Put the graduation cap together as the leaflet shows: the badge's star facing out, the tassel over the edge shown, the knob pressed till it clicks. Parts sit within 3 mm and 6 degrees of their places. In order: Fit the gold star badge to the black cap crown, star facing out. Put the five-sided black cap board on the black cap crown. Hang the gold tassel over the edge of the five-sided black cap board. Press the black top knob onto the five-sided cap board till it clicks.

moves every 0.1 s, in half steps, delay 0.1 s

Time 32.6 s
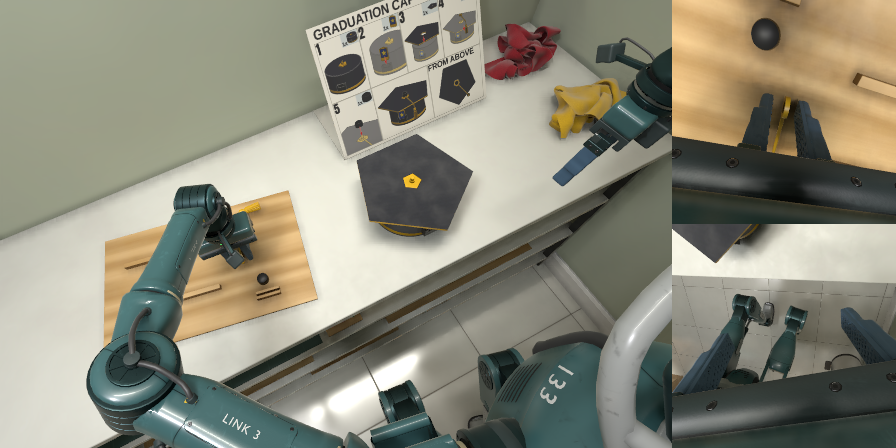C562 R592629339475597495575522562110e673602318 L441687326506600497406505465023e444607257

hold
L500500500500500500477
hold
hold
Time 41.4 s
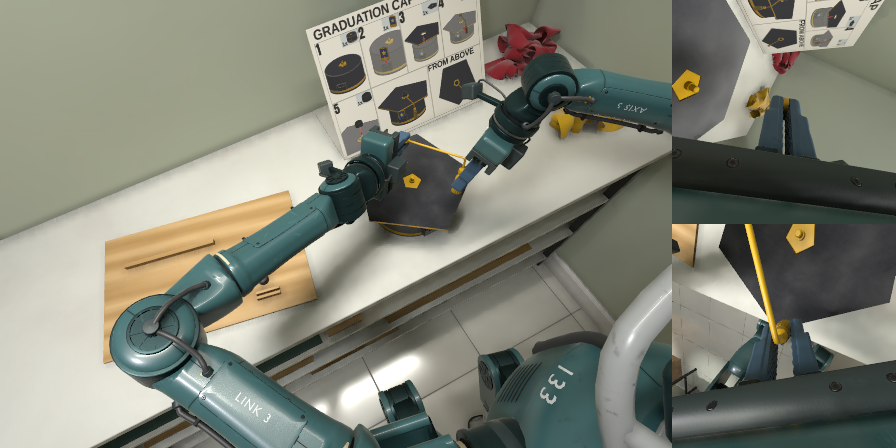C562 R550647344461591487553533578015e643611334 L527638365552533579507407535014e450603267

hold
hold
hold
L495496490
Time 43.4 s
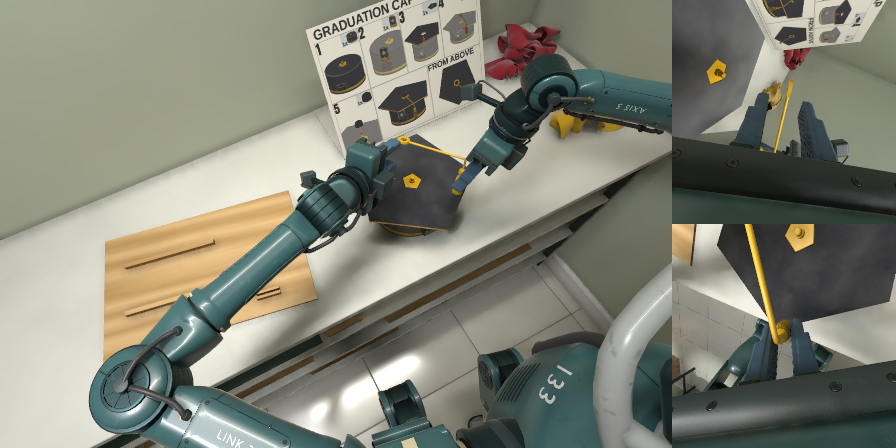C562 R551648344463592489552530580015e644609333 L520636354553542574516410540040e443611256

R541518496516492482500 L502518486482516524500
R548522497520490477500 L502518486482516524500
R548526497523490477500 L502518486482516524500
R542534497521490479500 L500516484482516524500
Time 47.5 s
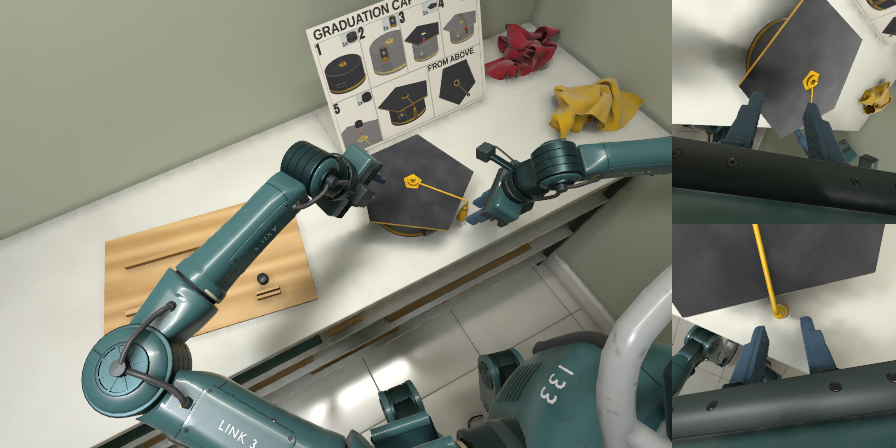C562 R565671343470594518547498588034e658615329 L505649340538586535566448555042e444603256

R541428475 L402534454482508524500
R539428471 L402534454482508524500
R529438473 L399534454482508524500
R518456479 L401534455482508524500e491500471
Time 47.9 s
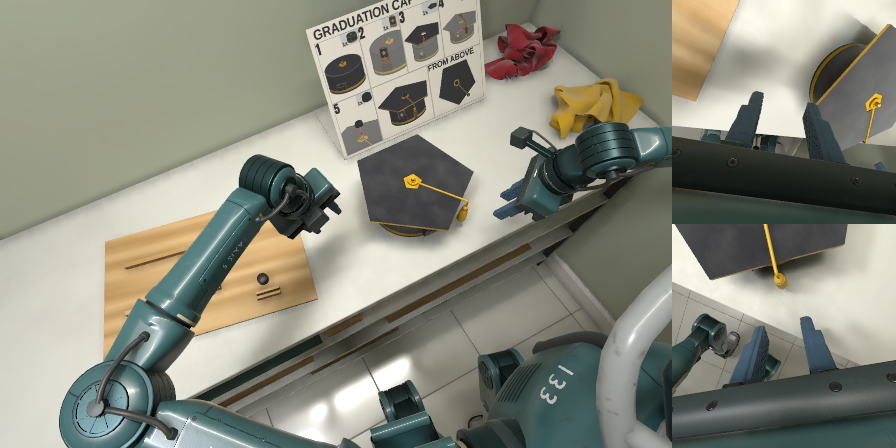C562 R573655337469593518547498588034e666608324 L484656329524595521577468556042e441605248

R510476485 L401534455480508525500e494498479
L401532455482508524500e494502479
R500498500 L409542458483508522500
L424558465486508519500
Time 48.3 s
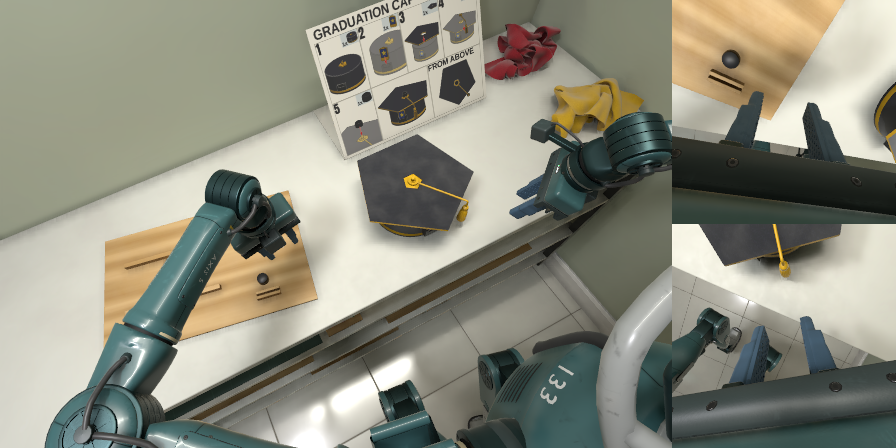C562 R575651335469594518547498588034e667607323 L460666318506600505584492553042e440606243

L449566476491504513500
L475558489496502507500
L494538498
L500516500
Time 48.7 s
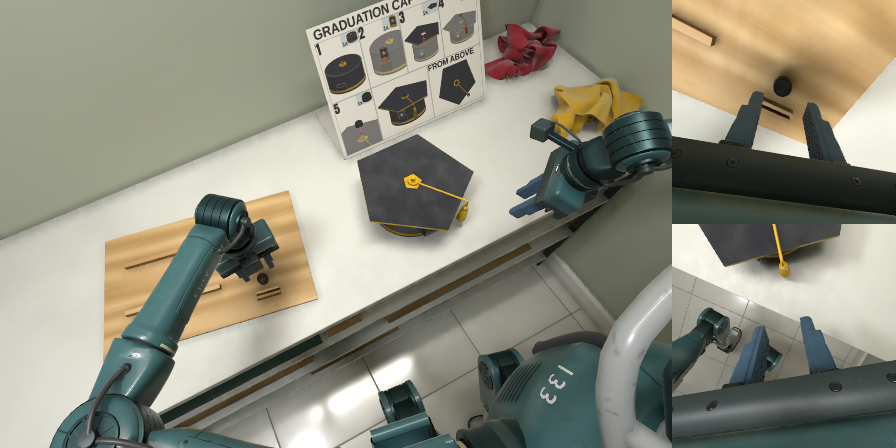C562 R575650335470594518547498588034e667607323 L453677315500600500586500551042e439609243

hold
hold
L499514502
L497528503
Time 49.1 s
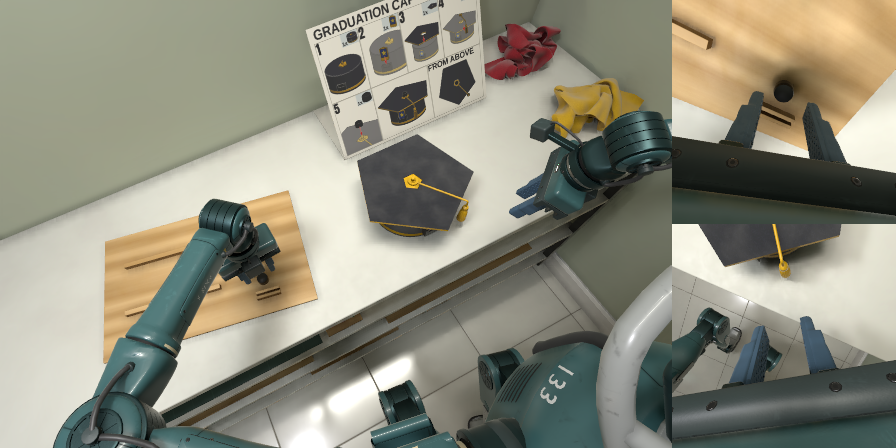C562 R575650335470594518547498588034e667607323 L453679315500600500586500551042e439610243

L499532502
L499528502
L498522499
L500520500
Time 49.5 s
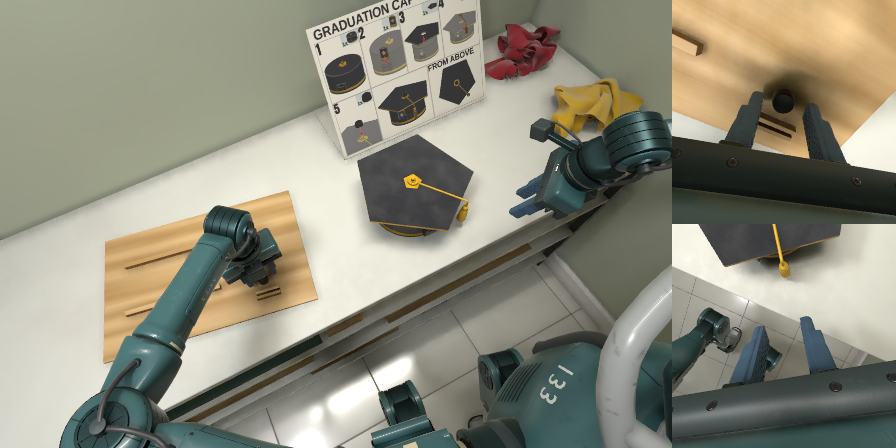C562 R575651335470594518547498588034e667607323 L452685315500600500586500551042e439611244

L500512500
hold
hold
L500500500498500499470
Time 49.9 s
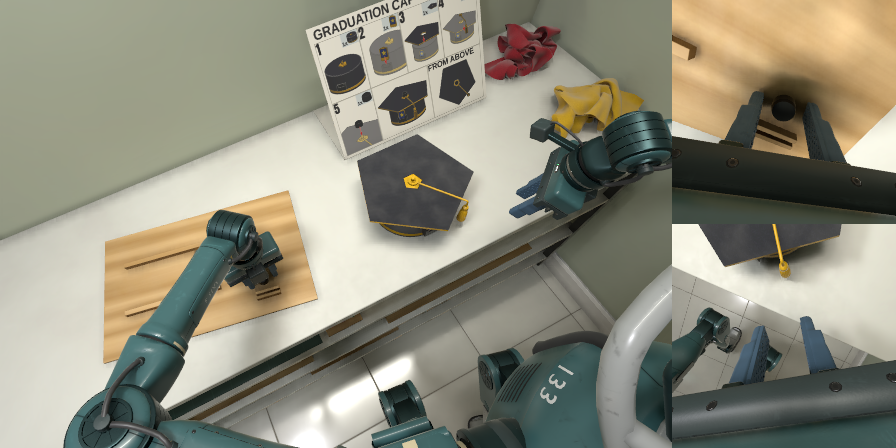C562 R575651335470594518547498588034e667607323 L452687315500600500586500551042e439612244

hold
hold
hold
hold
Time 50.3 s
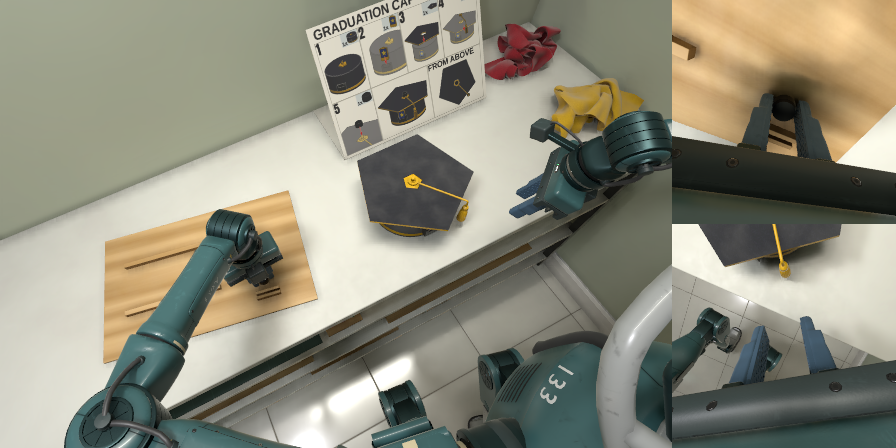C562 R575651335470594518547498588034e667607323 L452687315500600500586500551023e439612245

hold
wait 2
L500482500
L500462500
L502448501
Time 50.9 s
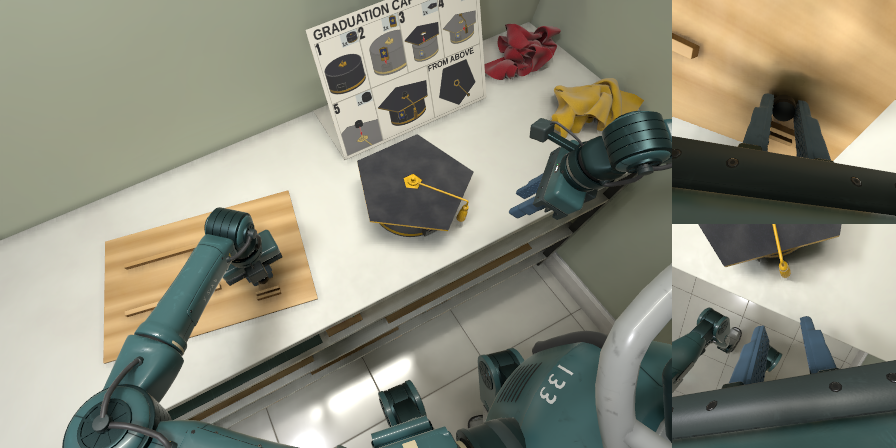C562 R575651335470594518547498588034e667607323 L452681315500600500586500551022e439611244

L505442504e501476498
L512440508
L522442511
L523454513
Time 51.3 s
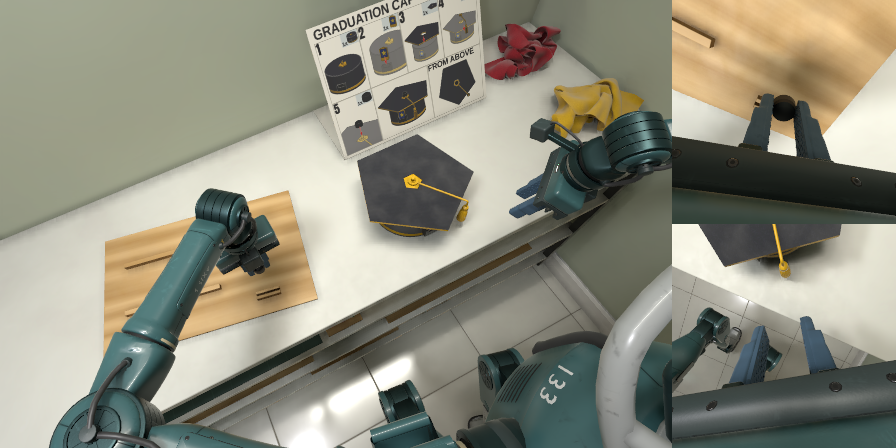C562 R575651335470594518547498588034e667607323 L456669317500600500586500551022e440606244

L519468512
L512484508
hold
L500500500
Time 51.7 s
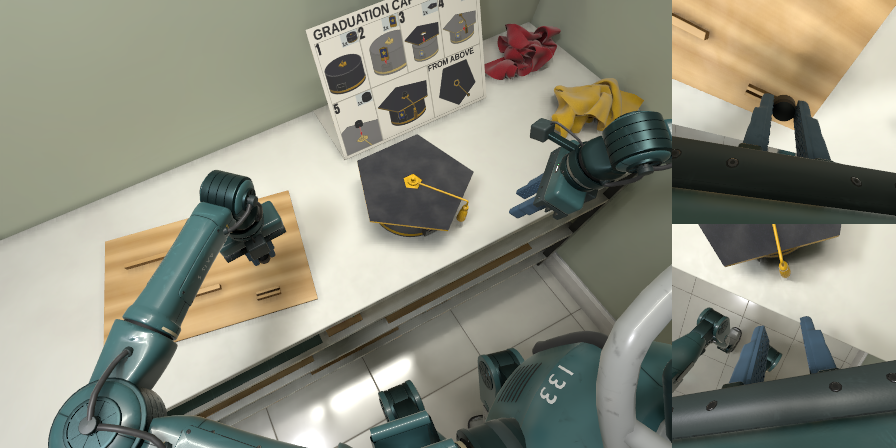C562 R575651335470594518547498588034e667607323 L458666318500600500586500551022e440605246

hold
L504498501
L522494511
L544490525500498500500
L569486539
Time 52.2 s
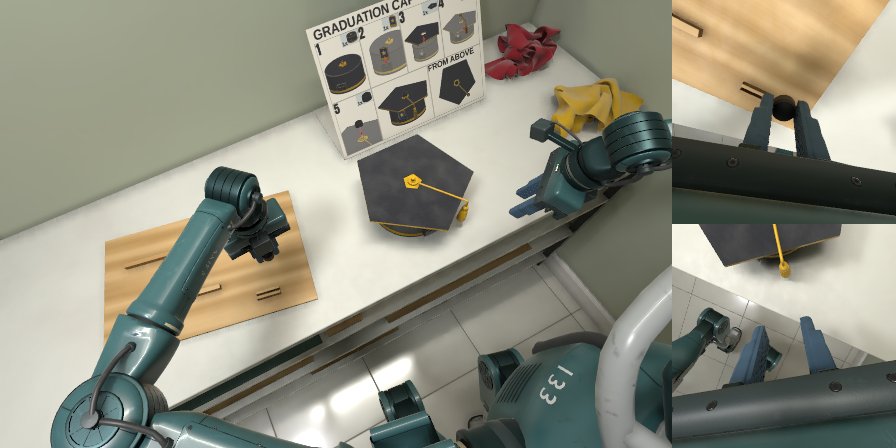C562 R575650335470594518547498588034e667607323 L463664321500600500586500552022e442604250

L585482548
L591480551e537476573
L594480551502500501500
L594478551
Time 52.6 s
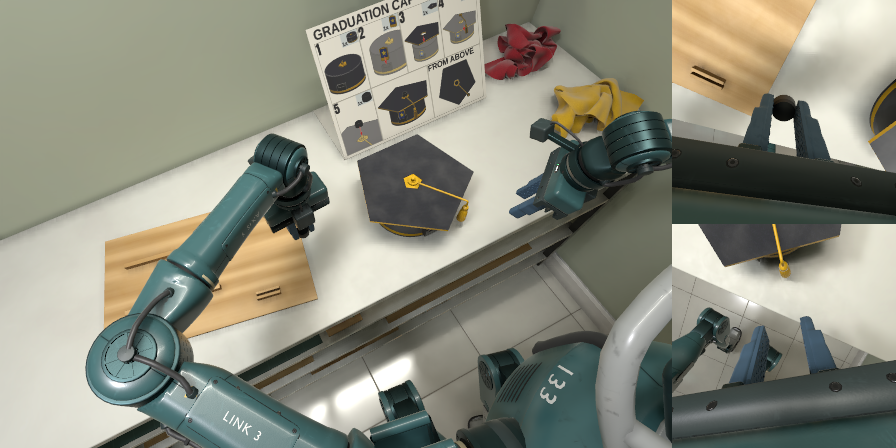C562 R575650335470594518547498588034e667607323 L482660332500600499586500552022e449600266

L593480552
L593480552501498498500
L591480551
L593478552e572486563
